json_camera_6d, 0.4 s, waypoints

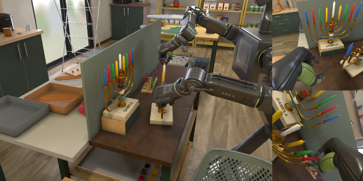R 157 -159 1306, 2 64 76, -100 -4 6, 0, tips 15 36 124, 17 57 125, 7 45 63, -11 43 56, -22 42 51. L 119 49 954, 12 55 82, 97 10 -21, 20, tips 15 -23 124, 15 -71 126, 7 -43 74, -10 -40 66, -22 -39 60. Base. Camera 1542, 0 -89 -45
{"right": {"position": [0.157, -0.159, 1.306], "rotation": [-0.068, 0.764, -0.642, -0.998, -0.042, 0.055], "gripper": 0.000, "thumb": [0.015, 0.036, 0.124], "index": [0.017, 0.057, 0.125], "middle": [0.007, 0.045, 0.063], "ring": [-0.011, 0.043, 0.056], "little": [-0.022, 0.042, 0.051]}, "left": {"position": [0.119, 0.049, 0.954], "rotation": [0.202, -0.827, 0.525, 0.972, 0.104, -0.209], "gripper": 0.020, "thumb": [0.015, -0.023, 0.124], "index": [0.015, -0.071, 0.126], "middle": [0.007, -0.043, 0.074], "ring": [-0.010, -0.040, 0.066], "little": [-0.022, -0.039, 0.060]}, "base": [0.000, 0.000, 0.000]}

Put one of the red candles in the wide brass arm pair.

{"right": {"position": [0.158, -0.149, 1.311], "rotation": [-0.066, 0.764, -0.642, -0.998, -0.040, 0.055], "gripper": 0.001, "thumb": [0.018, 0.048, 0.120], "index": [0.019, 0.044, 0.120], "middle": [0.007, 0.045, 0.063], "ring": [-0.011, 0.044, 0.055], "little": [-0.021, 0.040, 0.052]}, "left": {"position": [0.119, 0.050, 0.954], "rotation": [0.195, -0.827, 0.528, 0.974, 0.100, -0.204], "gripper": 0.020, "thumb": [0.015, -0.023, 0.124], "index": [0.015, -0.071, 0.125], "middle": [0.007, -0.044, 0.074], "ring": [-0.010, -0.039, 0.065], "little": [-0.021, -0.039, 0.060]}, "base": [0.000, 0.000, 0.000]}
